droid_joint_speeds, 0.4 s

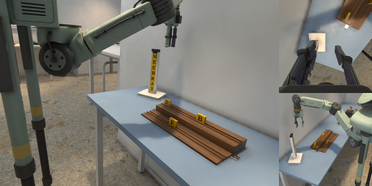R joints 23 119 -79 73 -65 107 -71, 740 181 1090, 1 1 -100, -79 -61 -1, 44. Torso joints 617. Base. Camera 248 -659 1127, 36 88 -32, 93 -36 6

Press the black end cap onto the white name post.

[0.18, -0.02, 0.05, 0.06, -0.01, 0.02, -0.10, 0.63, 0.000, 0.000, 0.000, 0.000]
